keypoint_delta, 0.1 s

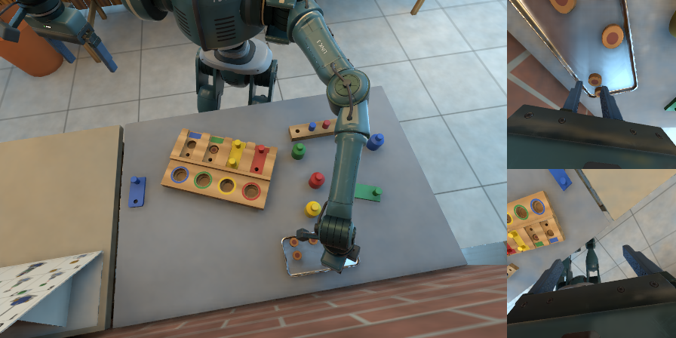R -413 413 465, 0 100 0, -96 0 28, 110. L 220 687 28, 31 93 -18, 48 1 88, 33. Base. Camera 728, -3 92 39, 100 3 0

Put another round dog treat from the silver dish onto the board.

L503511503 B500500500
